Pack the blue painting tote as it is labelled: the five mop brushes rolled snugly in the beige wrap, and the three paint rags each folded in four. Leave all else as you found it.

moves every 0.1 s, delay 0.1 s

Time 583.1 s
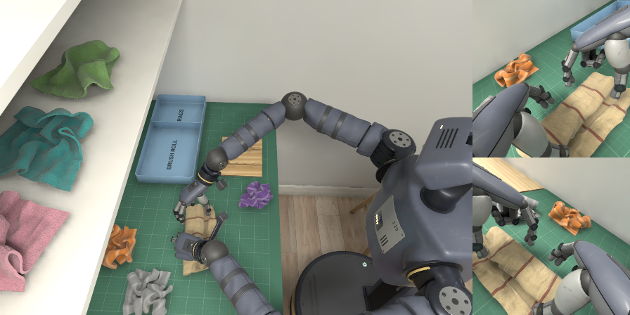C552 R461752391508595470406497467076t515501624i524592626m506592625r490541566l479540560e545687457 L462752365508595530594503467074t515498625i524409625m507409626r490460566l478461560e530695277

R499505500500500499500t501500500 L498505501499500499500
R500506500500500499500 L499506500
R500506500501500499500t500501500m500499500 L500506500500500499500
R500507500501499499500t500505500i500498500m500497500r500500499l500500499 L500507500500500498500t500495500i500502500m500503499r500500499l501500499
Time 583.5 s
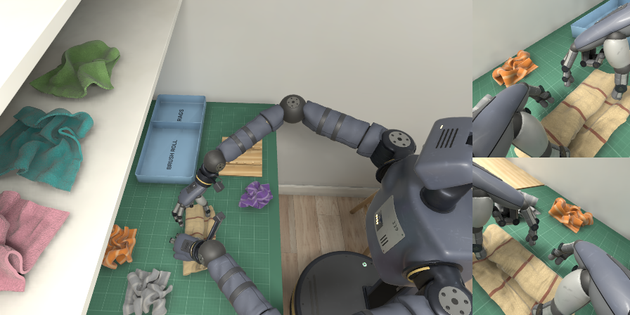C552 R460754390509595470405499467078t515500624i524594626m506593625r490541566l479540560e544689455 L461754365509595529594501467077t515499625i524408625m507408625r490460566l478461560e529696280

R500507500501499498500t500501500i500501500m500499500r499500500l500499500 L500507500t500499500i500501500m500501500r500499500l501500500
R500507500i500499500 L500507500499500499500t500496500i500502500m500502500r500500499l501500499
R500505500500500499500t500501500i500497500m500498500r500500501 L499506500499500499500t500499500i500502500m500502500r500500501l500501500
R500503500t500504500i500498500r501500500 Lt500496500r500500499
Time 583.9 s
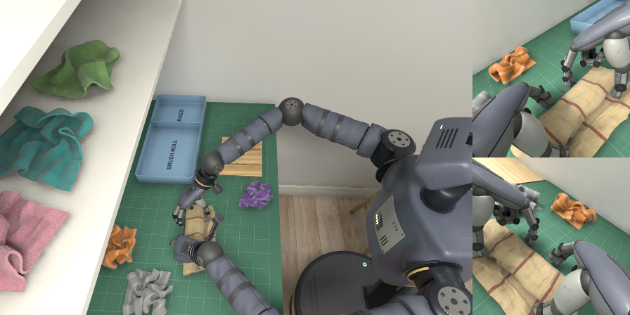C552 R461758390512595472406502467075t515502624i524593626m506592625r490540566l479539559e543691454 L461757365512595528594498467072t515496625i524409625m507409625r490460566l479461559e529698281

R499501500t500503500i500498500m500497500r500500501 L498501500500501500500t500498500i500503500m500503500r500500501
R498501499m500499500r499500500 L498500500t500497500i500501500r500499500
R498500499t500506500i500496500m500496500r500500498l500501499 Lt500493500i500504500m500504500r500500498l500499498
R498500500t500504500i500496500m500495500r500500499l500501500 L498500500t500500499i500501500m500501500r500499500l500499500
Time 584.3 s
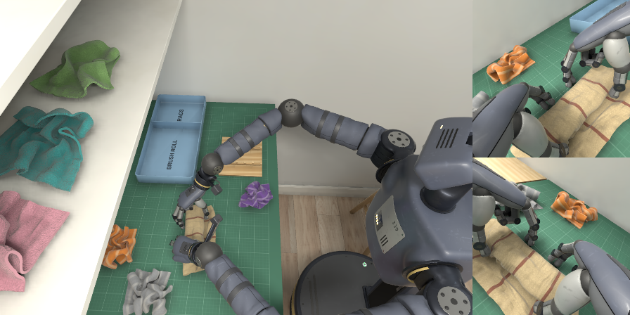C552 R460758390512595471406502466070t515505624i524591626m506589625r490540566l479539560e542692453 L461758365512595528594498466066t515494625i524412625m507413625r490460566l479461559e529698282

R498500500t500504500i500496500m500495500r501500500 L498500500t500496500i500503500m500503500r500500499
Rt500503500i500496500m500495500r500500501l500500501 L498500501i500503500m500503500r500500501
R499500500i500496500 Li500505500m500504500
Rt500501500i500499500m500499500 L499500500t500496500i500502500m500501500
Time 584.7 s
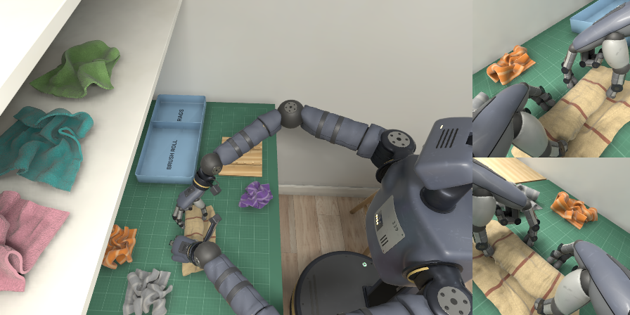C552 R459758390512595471406502466059t515510624i524585626m506583625r490540566l479539560e542692453 L460758365512595528594498466059t515490624i524415625m507416625r490460565l478461559e529699282

Rt500506500i500498500m500497500r500500499l500500499 Lt500499500i500502500m500502500
Rt500511499i499496500m500495499r500500497l501500497 Lt500497500i500502500m500502500
Rt500512499i499495500m500494499 Lt500492500i500504500m500505500r500500498l501500498
Rt500510499i500494499m500494499r500500497 Lt500488499i500506500m500506499r500500497
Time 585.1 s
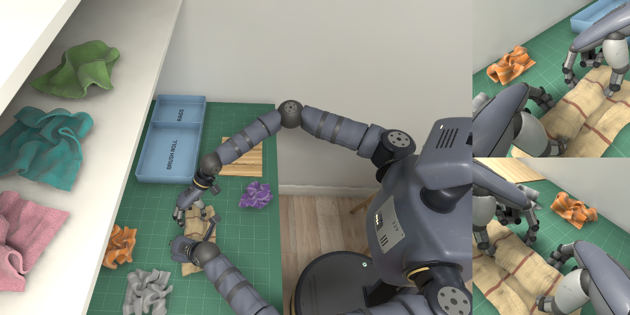C552 R459758390512595471406502466049t516516624i524582626m506580625r490540564l479539558e542692453 L460758365512595528594498466054t515487624i524418625m506418625r490460566l478461559e529699282

Rt500505500r500500497l501500498 Lt500491499l501500497
Rt500503500i500497500m500496500l500500498 Lt500495499i500505499m500504499r500500497
Ri500498500r500500497l500500498 Lm500504500r500500497l500500498
Rt499502500r500501498l500501498 Lt500499500i500502500m500503500l500500498
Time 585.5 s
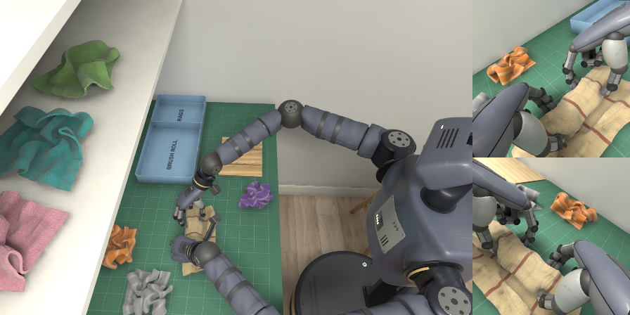C552 R459758390512595471406502466044t516519624i524578625m506577625r490540561l479539555e542692453 L460758365512595528594498466041t516480624i524423625m507423624r490460562l479460556e529699282

Rr499501499l500501499 Lr500499498l500499498
Rt499501500r499501501l500500501 Lt499499500r500499499l500499499
Rr500500502 Li500501500r500499501l500500501
Rm500498500r500500503l500499502 Lt499499500
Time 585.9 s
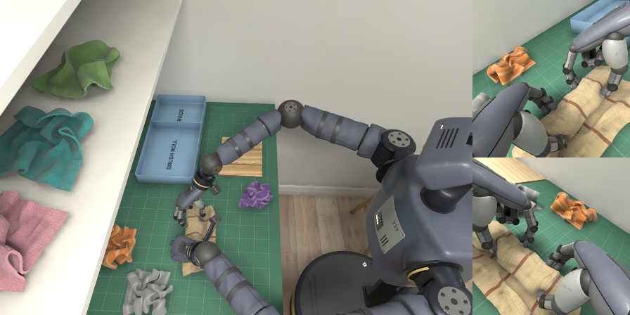C552 R459758390512595471406502466044t516518624i524577625m506577625r490541560l479540555e542692453 L460758365512595528594498466041t516481624i524424625m507424625r490459560l479460554e529699282

Lt499500500m500501500r500500502l500501502
Rr500500502l501500502 Lr500500502
Rt499501500i500500501 Ll501500502
R499501500500500501500r500500501 L500501500500501500500r500500502
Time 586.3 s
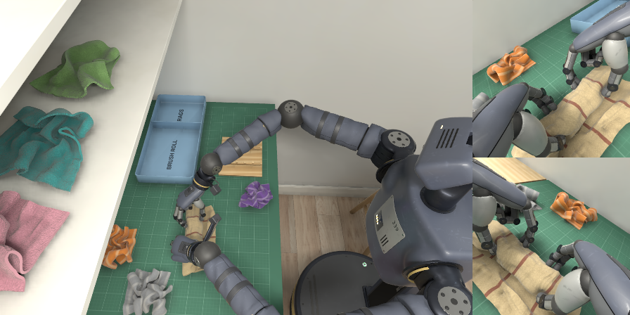C552 R459758390512595471406502467045t516517625i524577625m506577625r490541563l479539557e542692453 L460758365512595528594498466042t516481624i524425625m507424625r490459562l478461556e529699282

Rt499499500i500501500m501500500r500500501l500500501 L499501500501501501500t499501500i500499500m500499500
R498501500499501501500t499500500i500500499r500500502l500500502 Lt499502500r500500502l500500502
R498501500499501501500t499500500m500501500 L498501500500501501500i500498500
R498501499t499503500i500499500m500499500e499497499 L498501500500501502500t499498500i500501500r500501502
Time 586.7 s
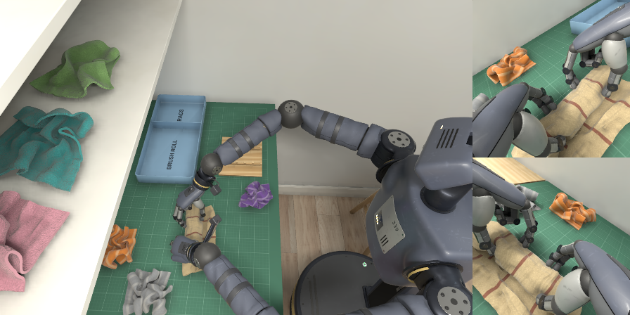C552 R459758390511595471405500467047t516515625i524578625m507577625r490541565l479539559e542692453 L459758365511595529594499465044t516483624i524424625m507423625r490459564l479460558e529699282

R498501499500500502500t499507499i500497500m499497499 L499501501501501502500t500493500i499504500m500503500r500501500
Rt500512498i499495500m500495499r500500497l500500497 L499501500t500488498i499506499m500505499r500500497l500500497
Rt500513498i499494500m500494499 Lt500488498i499506499
Rt500512498l501500497 Lm500504500l501500497
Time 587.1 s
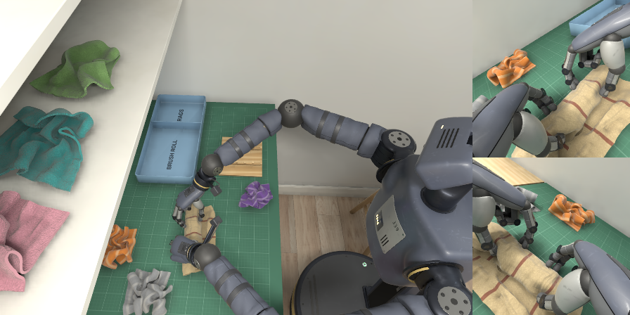C552 R458758390509595471405498467042t516518624i524575625m506576625r490541564l479540558e542691453 L459758365510595530593502464037t516478624i523426625m507426624r490460564l479460558e529700282

Ri500495499m500494499r500500497l501501498 Lt499497500i500502500m500502500r500500497l501499498
Ri500497500l501501498 Ll501499498
Rt500502500i500498500m500498500r500500497l500500498 Lt500502501r499500497l500500498
Rt500500501i500499500r500501497l500500498 Lm500500501r499499499l500500499
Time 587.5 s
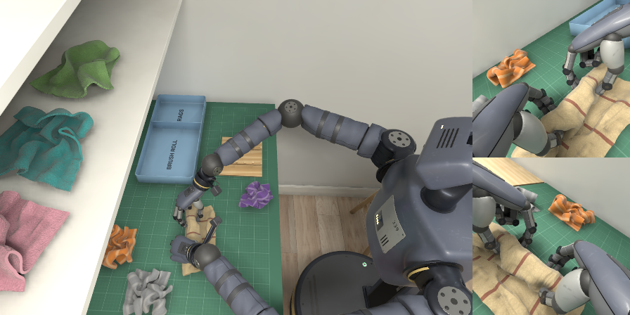C552 R458758390508595471405498467032t516525623i523572625m507572624r490541561l479540555e542691453 L459758365510595530593502464030t516474623i523429625m507429624r491459560l479460555e529700282

Rr500501498 Lr500499500
Rr500501500l500501500 Lt499501500r500500502l500500502
Rt499501500i500499500r500500502l500500502
Rm500499500 Lr500500502
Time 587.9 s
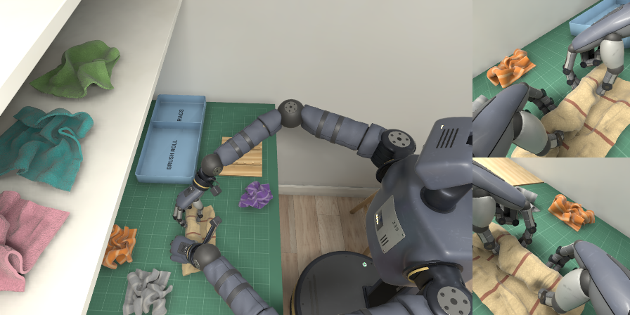C552 R458758390509595471405498467033t516524624i523572625m507572625r490542559l479541554e542691453 L459758365510595530593502464031t516475624i523429625m507428625r490459561l479460555e529700282

Rt499500500m500500501r500500502 Lt499501501i500500501r500500502l500500502
Rt499499500r499500503l500500502 L501500501t499502501i500499501r500501504l500501504
R501500500r499500504 Lt500497499i500501500m500502499l500501503
Rt500501500i500501500r500499505l500499504 Lt500491498i500504499m499505499r500500499l501500499
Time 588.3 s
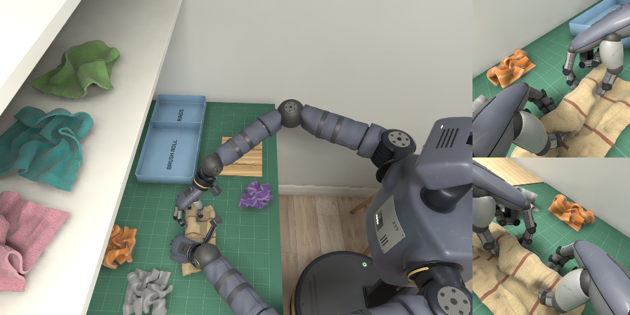C552 R458758390509595471405498467034t515523624i523572625m507572625r490541562l478540556e542691453 L459758365510595530593502464034t515477625i523428626m507428625r490460564l478461558e529700282

R501499500t500506499i500499500m500497499r500499502l501499502 L501500500500500501500t501489498i500505499m499506499r500500497
R501499500499500503500t501510498i500497499m500495498r500500498l501500499 L502499500500499503500
R502499500499500507500t501511498i500496500 L503499500499499507500t500493499m500504499r500500497l501500498
R503498501499500511500i500496500r500500497 L504500501498500510500t499494499i500504500m500505499r500500497l500500498
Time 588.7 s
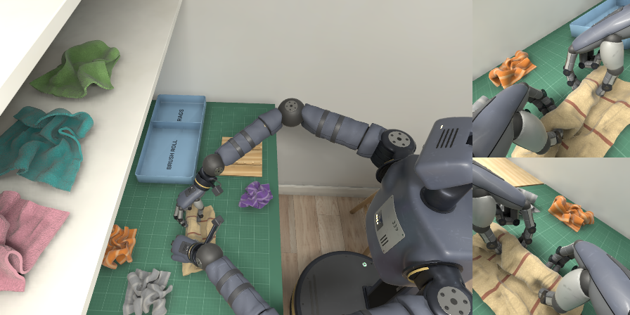C552 R458758390506595470406495467031t516525624i523571625m507571625r490541564l479540558e543691454 L459758365506595529594505465025t517471623i524430625m506431625r490460562l479460557e529699281

R503498501499500512500t500509498r500500497l500500498 L504500501498500512500t499494499l500500498
R503498500498500512500t500508498i500497499m499495499l500500498 L504499501499500512500i500505499r500500497l500500498e502500492
R503499500498500512500m499495499r500500497l500501498e506496509 L504499501499501512500t499493498i499506498m500504499l500499498
R504499500498499511500i500498500r500501497l501501498 L504499501499501512500r500499498l500499498
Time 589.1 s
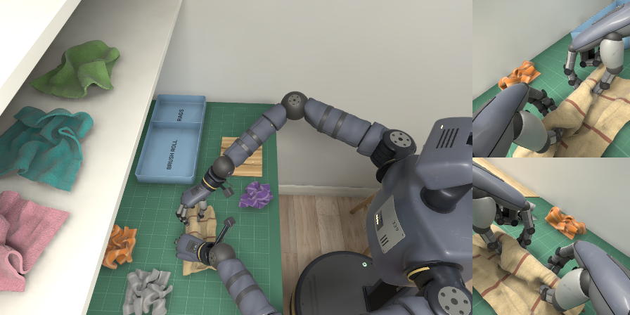C552 R459757390489594468408478468024t516529623i524568625m506569624r490541561l479540555e545687458 L460757366489596527592520465022t516469624i524430625m506435624r490460559l479460554e530698277

R505499499498499511500t499504499m500497500l500501498 L504500501499500511500t499495499i500505499m500502500l500499498
R504499500499500511500t499502500r500501497l500501498 L504501500499500511500t499498500i500502500r499498499
R503499501499501511500t499499501r500501498 L503499501499500511500t500499500i500501500
R503499501499500512500t500498501r500501500 L504499500499500511500t500498500i500502500m500501500
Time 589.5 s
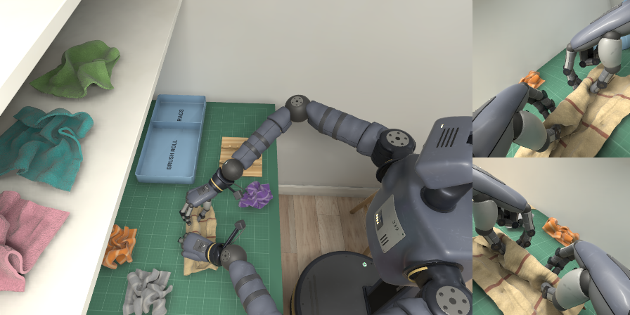C552 R460756390474590466413463468018t516533623i524566625m506566624r490542558l478542552e550697464 L462756366473593525587535464014t516465623i523434624m506437624r490459557l478459552e531703274

R504499501499500512500i500501500r500500502l501499502 L504499500499500511500t500501500i500501500
R504499501499500511500m500500501r500499503l501498503 L504499501499500511500t500502501i500500501m500500501r500500501l500500501
R504499501498500511500t500498501r500499504l501498503 L504499501499500512500r500500502l501501502
R504499501498500511500t499493501i500502501m500503501l500499502 L504499500499500511500t500502501r500501503l501501503e504511496
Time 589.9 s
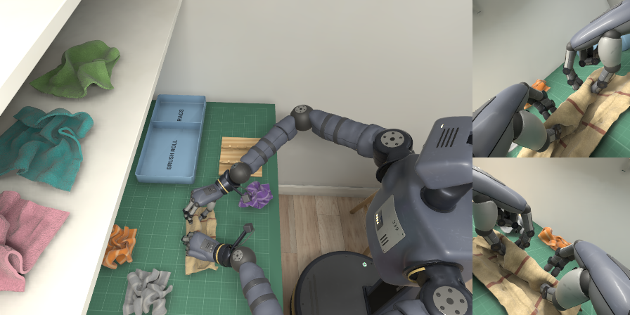C552 R462756390459584465420448469020t516532623i524567625m506566625r490541560l479540554e557712469 L463756366458588524580548463015t516466623i523435625m506437625r490458558l478459552e533710272

Rl500500502 L503499500499500506500r500501503l501501503e501505499
R500500500500500502500r500500502l500500502 Li500501500r500501503
Rt500498500 Lt500501500r500500503l500500502
Rr500500502l500500502 L500501500500500500500l500500502
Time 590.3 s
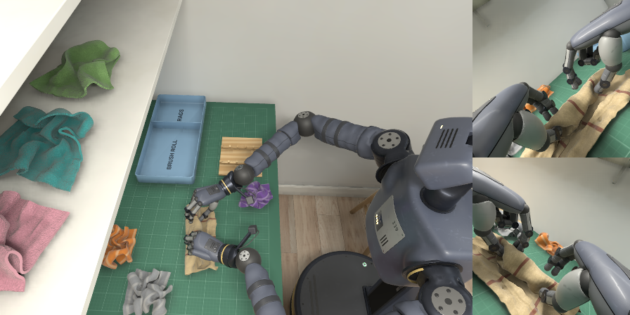C552 R462755391452580464425442469028t515525624i524569626m506568625r490541562l479540557e562720469 L463755366452584523576554463017t515468624i523435625m506437625r490459561l479460555e534713271

R501500500r500500502 Lr500500502
Rl500500502 L500500500l501500502
Rr500500502
Rr500499501 Lr500500501
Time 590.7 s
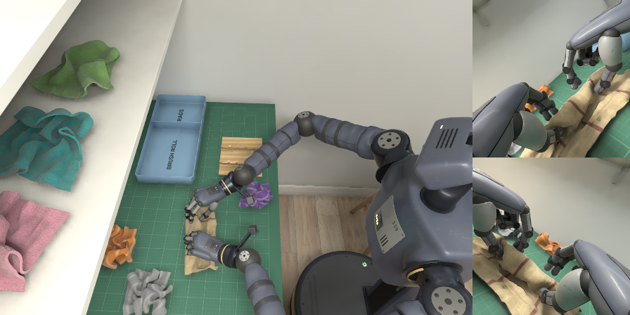C552 R462755391453580464425442469029t515525624i524569626m506569625r490541565l478540559e562720469 L463756366452584523576554463017t515468624i523435625m506437625r490459564l479460558e534713272

Rr500499501l501499501
hold
hold
hold
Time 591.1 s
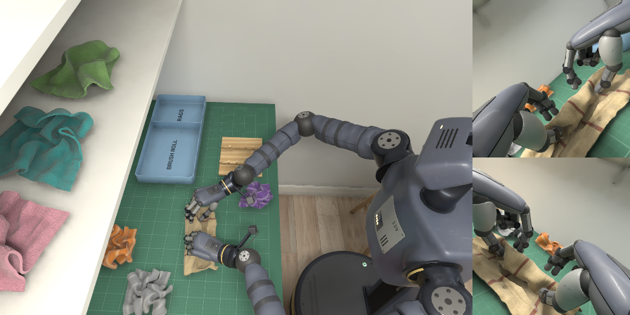C552 R462755391453580464425442469029t515525624i524569626m506569625r490540566l479539560e562720469 L463756366452584523576554463017t515468624i523435625m506437625r490459564l479460558e534713272

hold
hold
hold
hold
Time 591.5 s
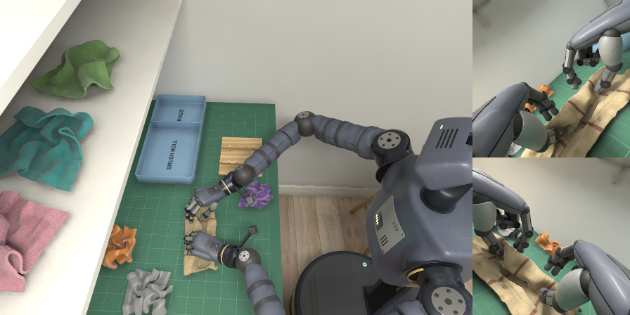C552 R462755390453580464425442469029t515525624i524569626m506569625r490540566l479539560e562720469 L463756366452584523576554463017t515468624i523435625m506437625r490459564l479460558e534713272

hold
R502499500 L502499499
R505498501 L505498499
R506498502 L506497499
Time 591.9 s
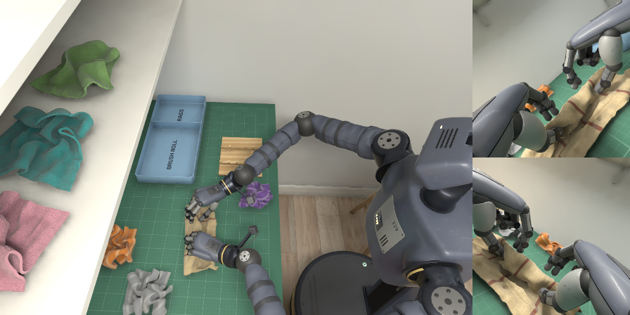C552 R463755390453580464425442469029t515525624i524569626m506569625r490540566l479539560e562720469 L464755366452584523576554463017t515468624i523435625m506437625r490459564l479460558e534713271

R506498502 L506497499t500504501i500498500m501497500r500500501l500501501
R506498501500500499500 L506498499
R506498501 L506498499500500499500
R506497501 L506498499r500501501
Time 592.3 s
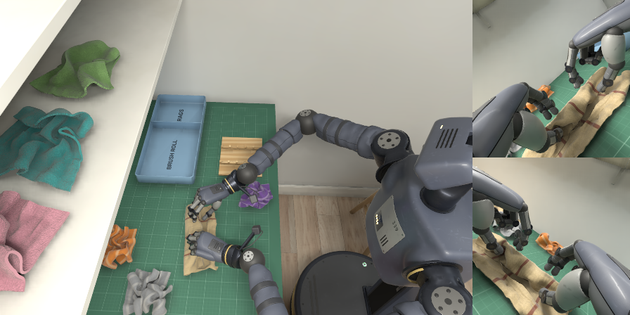C552 R465754391453581464424442469029t515525624i524569626m506569625r490540566l479539560e563720471 L466754365452584523576554463022t515471625i523434625m507435625r490459565l479461559e535713270

R506497501 L506497498t500502500m500499500
R507496501501500499500 L507496497500499500500t500501500
R509495501 L508495496500498499500t500502500i500499500m500498500
R510493501501501499500 L509494496
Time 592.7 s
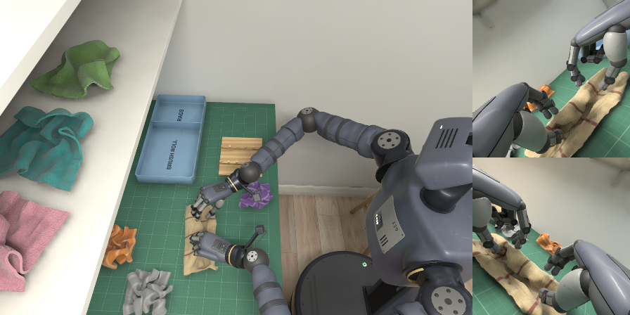C552 R468753392454581465424443469029t515525624i524569626m506569625r490540566l479539560e565719473 L469753364452585523577553464024t515473625i523433625m507433625r490460566l479461559e536712268

R509493501501501498500e502491505 L509494497499499499500e500493496
R509493501e502490505 L509494496499498499500e500493496
R509493501501501499500m500501500e503492505 L509494496t500501500i500499500m500499500e501495496
R510494500 L509494496500499499500
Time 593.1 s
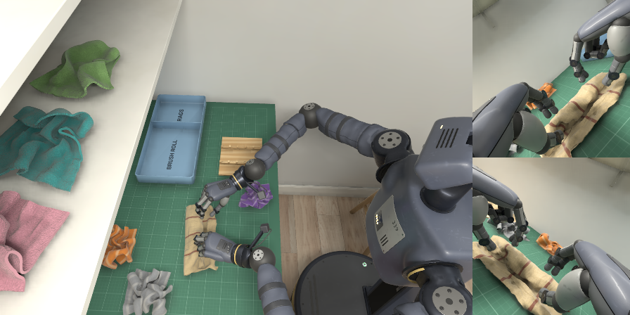C552 R472750392455583466422445469029t515525624i524569626m506569625r490540566l479539560e566716475 L473750362453586521578551465027t515474625i523433625m507432625r490460566l479461559e536710266

R509493501501501499500 L509494496500499499500t500501500i500498500
R509493501 L509495496499499499500t500501500
R509494500501500498500t500499500i500501500 L509495496499498499500t500501500m499499500
R510496500 L510497496
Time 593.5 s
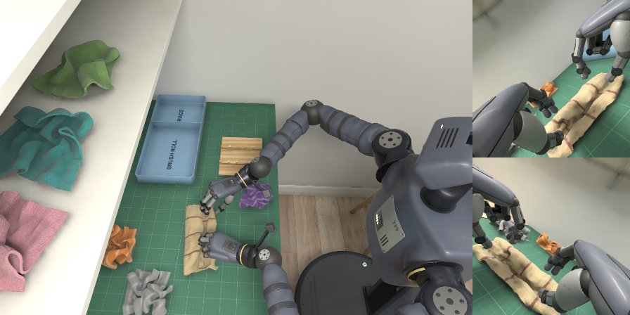C552 R477747393456584468421446469029t515525624i524569626m506569626r490540566l479539560e568714477 L477748361454587519580550466029t515475625i523431625m507431625r490460566l479461559e537709264

R511497500 L512499496500498500500t500501500m500499500
R511497500500500499500 L512501495500497500500
R511497500 L512501496
R511498500501500499500 L512501496500498500500e501499498
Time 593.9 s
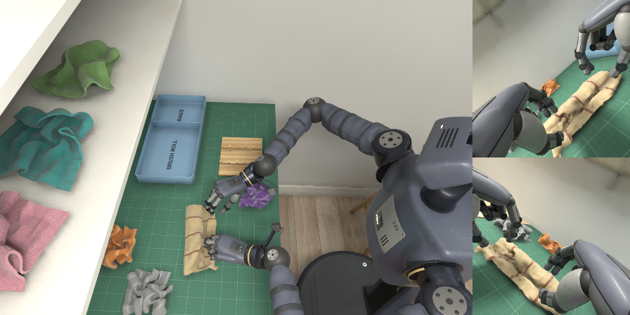C552 R481746393457585468420448469030t515524624i524570626m506569626r490540566l479539560e570712479 L482748359453587518581550469030t515476625i523430625m507430625r490460566l479461559e538709263

R512498500501500498500t500499500m500501499 L512500495500497500500t500501500i500499500
R512498500 L512500495
R510498500m500501500 L512500496500498500500
R506499500 L507500498
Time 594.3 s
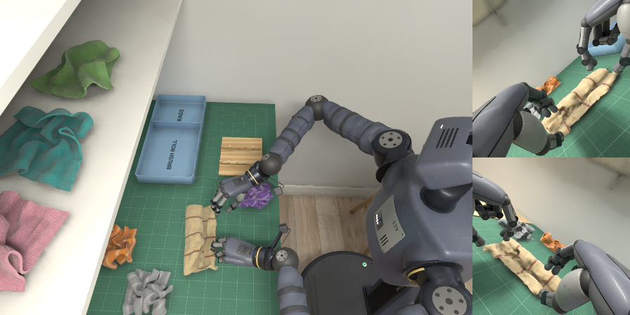C552 R486745393459586469419450469031t515524624i524570626m506570625r490540566l479539560e572711481 L487748357453587516582550472031t515476625i523430625m507430625r490460566l479461559e538710261

hold
R500500500
L500500500
Lm500499500
L500502498500498500500
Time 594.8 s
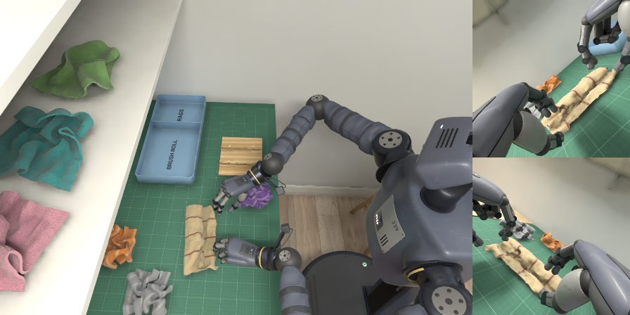C552 R487745393459586469419450469032t515523624i524570626m506571625r490540566l479539560e573711481 L488748356452586516582550472032t515477625i523430625m507430625r490460566l479461559e539710261

L498505496501496501500t500501500
L498506496501495502500
L498506496500495502500i500499500m500499500
L498505496500496501500
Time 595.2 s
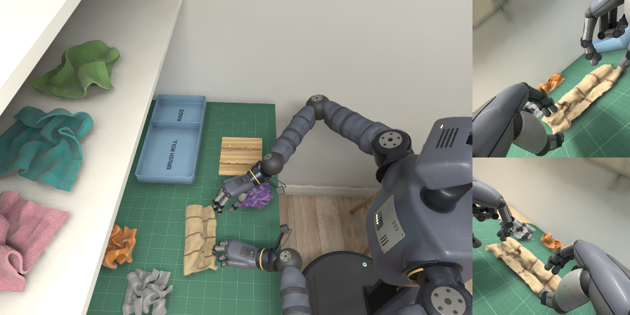C552 R487745393459586469419450469032t515523624i524570626m506571625r490540566l479539560e573711481 L488750355450585514582552478033t515477625i523430625m507429625r490460566l479461559e539713261

L498506495500496501500
L498505497500496501500
L498505499500497501500
L498504499501498502500
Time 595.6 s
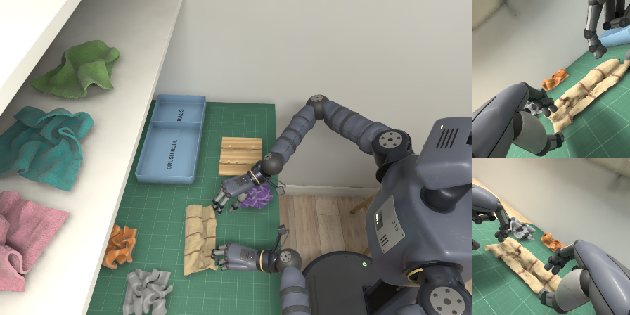C552 R487745393459586469419450469032t515523624i524570626m506571625r490540566l479539560e573711481 L487752353448585511583553482034t515477625i523429625m507428625r490460566l479461559e539715263

L499505499501498502500
L498505499500497501500
L498505500500497501500
L498505500500498501500
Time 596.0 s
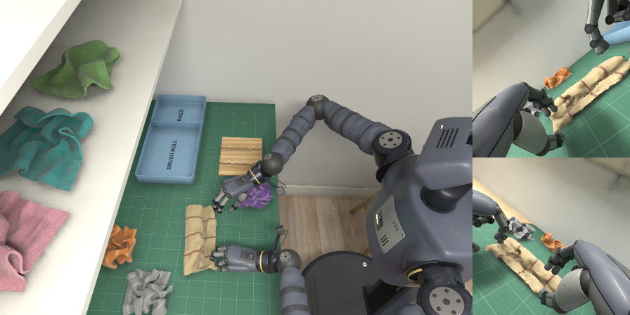C552 R487745393459586469419450469032t515523624i524570626m506571625r490540566l479539560e573711481 L486754353446584509582555486034t515477625i523429625m507428625r490460566l479461559e539717264

L499504499500498501500
L499503499
Le498497501
hold
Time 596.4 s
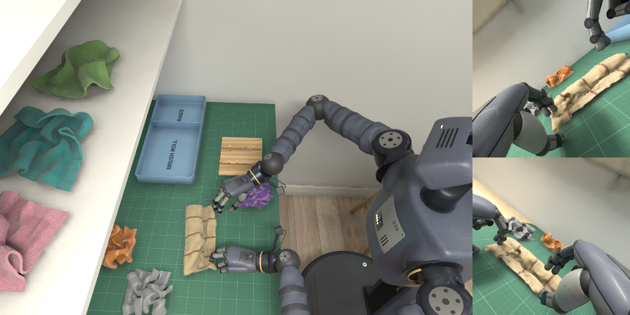C552 R487745393459586469419450469032t515523624i524570626m506571625r490540566l479539560e573711481 L485756353445583508582556488034t515477625i523429625m507428625r490460566l479461559e539719265

hold
L500498497500507500500t501498500m500501500
L499496494500514500500i500503500m500503500
L499495492500517500500t501495499i500502499m500502499
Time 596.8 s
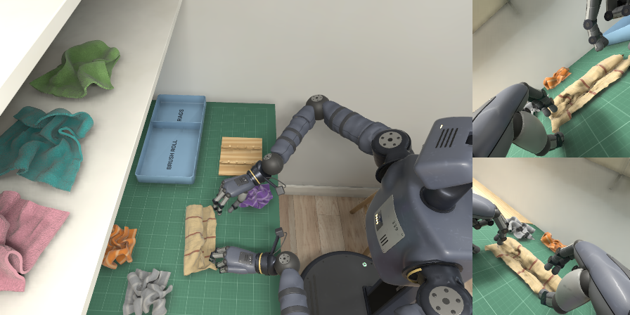C552 R487745393459586469419450469032t515523624i524570626m506571625r490540566l479539560e573711481 L485755352445583512581556482033t515477625i523429625m507429625r490460566l479461559e540717263

L500495493500518500500t500498500i500503500m500503500
L499496493500517500500t500497500i500501500
L498496493500517500500t500493499i500503500m500503500r500499498l500499498e512484478
L497498493501517500500t500499500i501500500m500501500r500499500l500500501e510485483
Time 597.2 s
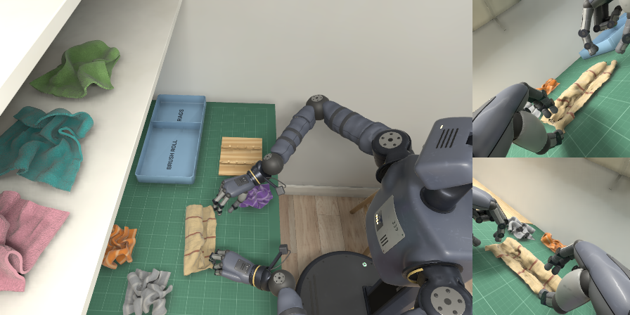C552 R487745393459586469419450469032t515523624i524570626m506571625r490540566l479539560e573711481 L484754350450583525574556462026t515473624i523431625m507432625r490460566l479461559e545712252

L496499494501516500500t500496499i500503500m500503499r500500499l500500499
L495501495501516500500t500503500i500501500m500501500r500500501l500500501
L494501495501516500500i500499500m500499500
L494501495500516500500i500501500m500500501r500500501
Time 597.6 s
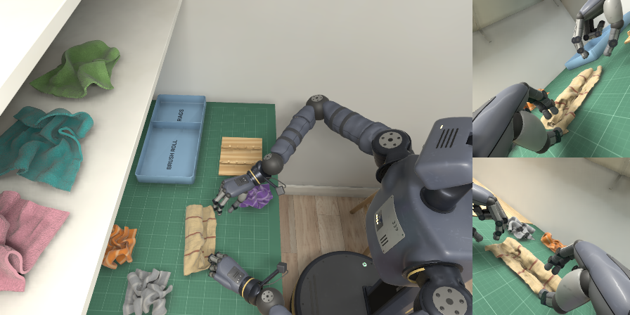C552 R487745393459586469419450469032t515523624i524570626m506571625r490540566l479539560e573711481 L483753348458583537562556446021t515471624i524434625m507434625r490460565l478461559e549706245

L494501495500516500500i500499500
L495501496501516500500t500496500i500502500m500502500r500500499
L495501496501515500500t500499501m500501500r500501500
L494500496501515501500t500498500m500502499r500500499
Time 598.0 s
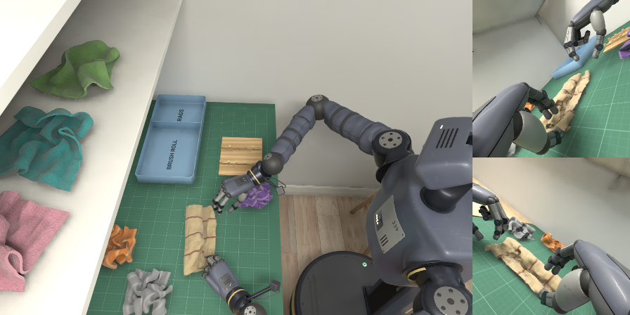C552 R487745393459586469419450469032t515523624i524570626m506571625r490540566l479539560e573711481 L481754346467582547548557433022t515471624i524434625m507435625r490460566l478461559e549704244

L494501496500515501500t500501500m499500500r500500501
L496502499500512500500
L496502501500508499500m500499500
L497503503500506500500
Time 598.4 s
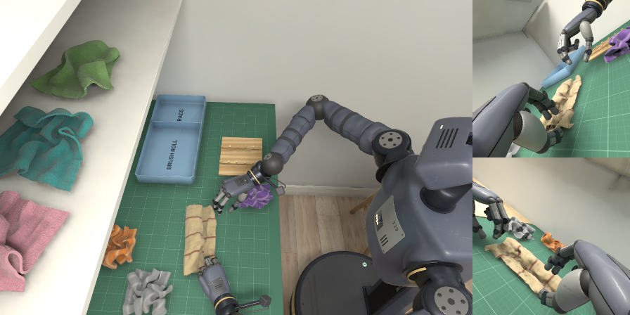C552 R487745393459586469419450469032t515523624i524570626m506571625r490540566l479539560e573711481 L479755345477582552533557425021t515471624i524435625m506435625r490460566l478461559e547703246

L497503503500506500500
L497503503500506500500
L496503502500505500500
L496503502500505500500
